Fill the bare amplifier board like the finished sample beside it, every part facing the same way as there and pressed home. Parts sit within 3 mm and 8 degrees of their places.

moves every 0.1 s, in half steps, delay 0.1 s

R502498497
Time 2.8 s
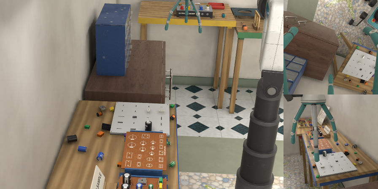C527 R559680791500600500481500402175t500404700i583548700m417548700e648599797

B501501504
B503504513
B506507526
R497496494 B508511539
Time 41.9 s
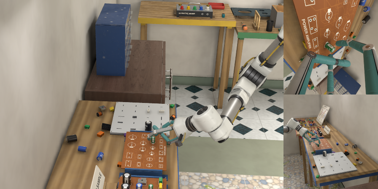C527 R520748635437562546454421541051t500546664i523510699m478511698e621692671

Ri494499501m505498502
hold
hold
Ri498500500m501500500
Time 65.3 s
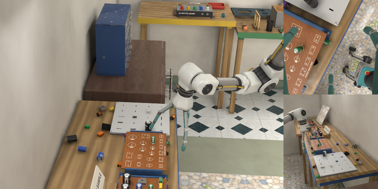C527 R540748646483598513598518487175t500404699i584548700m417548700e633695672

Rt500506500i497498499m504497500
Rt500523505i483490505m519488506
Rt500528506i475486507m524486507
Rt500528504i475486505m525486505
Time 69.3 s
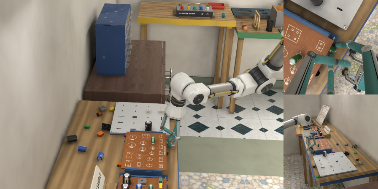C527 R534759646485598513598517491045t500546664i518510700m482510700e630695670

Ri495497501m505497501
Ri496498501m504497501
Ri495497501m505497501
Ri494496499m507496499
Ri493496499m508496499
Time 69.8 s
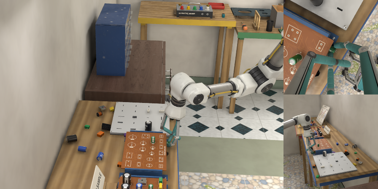C527 R534759646485598513598517491039t500546664i513508701m486508701e630695670

R501498498i492495498m508496498
Ri493496498m508498498
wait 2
R505488498
R511478497
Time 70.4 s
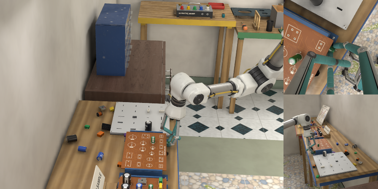C527 R534759646485598513598516491037t500546664i512507701m487506701e630695670

R515466497m507499498
R521462496
R518464496
R516468495
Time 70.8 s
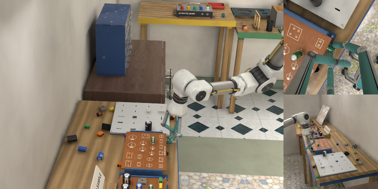C527 R536754646484598513598517491036t500546664i513505701m488505701e631695671

hold
R506488497
hold
hold
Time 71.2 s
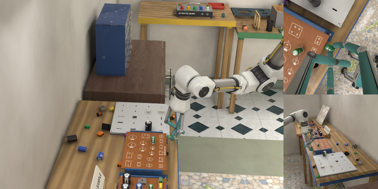C527 R538751646485598513598517491036t500546664i513505701m488506701e632695672

hold
R503482502497508501500
R506470506495520502500e505506491
R505464512491542504500e507512476
R499468518485564506500e505518459
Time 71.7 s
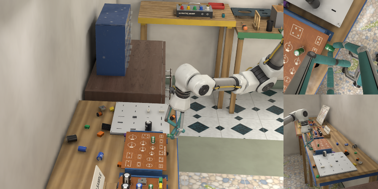C527 R538749646485598512598517486036t500546664i513505701m488506701e632695672

R491472525483586506500e498520446
R485476531478598506500e492520438
R479478537479606504500e481516432
R477482540477608503500e475510431
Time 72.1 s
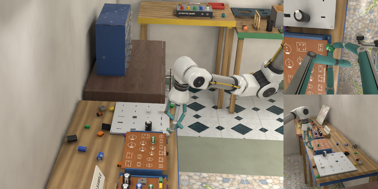C527 R537744650486599508581516444036t500546664i513505701m488505701e632698663

R474486543478608502500e465504432
R473488544478608502500e459500435
R470490545481608501500
R470492545480608498500
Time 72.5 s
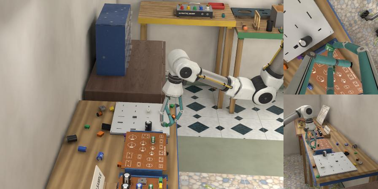C527 R532742657488599503531506405036t500546664i513505701m488505701e627700652

R470494545481608496500
R469494547481608496500
R467496546482608495500
R466498548483608493500
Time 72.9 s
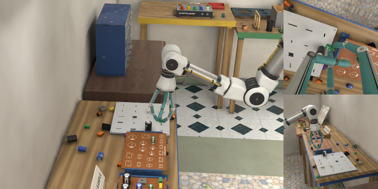C527 R526741665490599498468494406036t500546664i513505701m488505701e617697643

R466502548484608491500e428458473
R466502548484610491500
R467504546484610488500
R470504545484608488500
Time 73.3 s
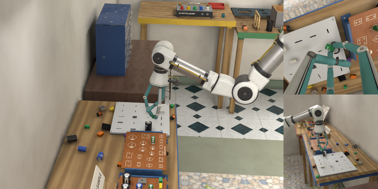C527 R520742673492599493417489445036t500546664i513505701m488505701e606691638

R469506547485608487500
R469508547486608485500
R468510544487608483500
R470512541488608481500
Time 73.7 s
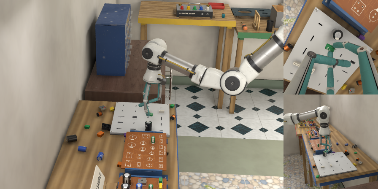C527 R515743681494599487400495507036t500546664i513505701m488505701e594682639

R473514540488608481500
R475518536489606480500
R481518530490598481500
R484518523491584483500
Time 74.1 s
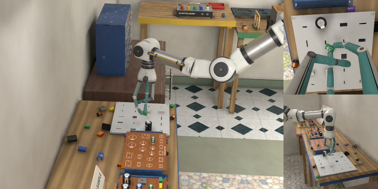C527 R509746688496598482424508564036t500546664i513505701m488505701e585672644

R488522516494564487500
R492522514496544491500
R498516508
R501506503
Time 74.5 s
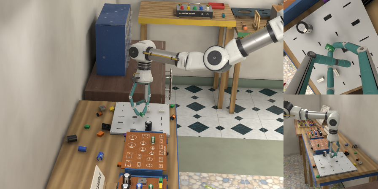C527 R507751691497598479458518589036t500546664i513505701m488505701e580665651

hold
hold
hold
hold
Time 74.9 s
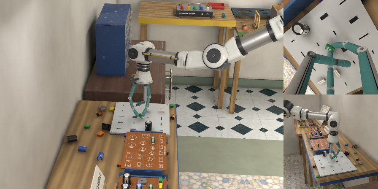C527 R506752692497598479462518591036t500546664i513505701m488505701e580664652

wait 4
R503500499495500497500
R497504501488500493500
R498508503484500491500e470394602
R503508502e474402591
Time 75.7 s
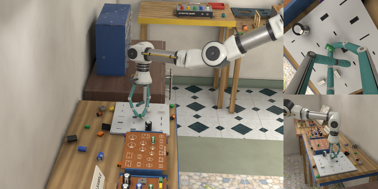C527 R506753692499597477462521590036t500546664i513505701m488505701e578660655

R515510502e486432561
R515504497497502501500e494462531
hold
hold
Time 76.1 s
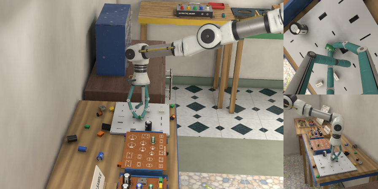C527 R505755693501596471463527589036t500546664i513505701m488505701e575648667

R511494493
hold
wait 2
Ri506503500m495503500
Ri505503500
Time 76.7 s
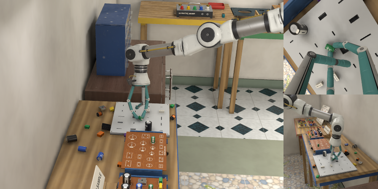C527 R505755693501596471463527589036t500546664i513505701m488506701e575647667

Ri505503499
Ri502502499m497502499
Ri500501499m499501499
Ri499501500m500501499
Ri499501500
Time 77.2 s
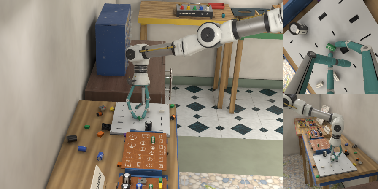C527 R505755693501596471463527589044t500546664i517509700m483509700e575647667

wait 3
R489476482504496505500e500520475
R496472482509498505500e500546443
R517478487511502501500e504558424
R532486493512506500500
